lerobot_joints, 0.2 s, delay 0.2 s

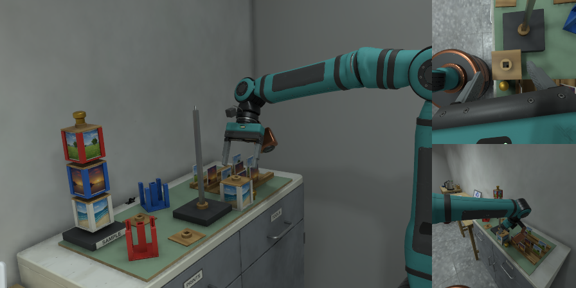R joints 30 -5 108 29 87 68, 555 -159 138, 11 49 -86, 98 -21 0, 86. Camera 312 1012 520, 25 -93 -26, -97 -24 -6
{"j1.pos": 29.8, "j2.pos": -5.0, "j3.pos": 107.9, "j4.pos": 28.9, "j5.pos": 87.1, "j6.pos": 68.3, "grip.pos": 78}

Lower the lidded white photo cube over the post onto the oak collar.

{"j1.pos": 32.9, "j2.pos": -5.4, "j3.pos": 111.9, "j4.pos": 34.4, "j5.pos": 82.8, "j6.pos": 70.9, "grip.pos": 78}
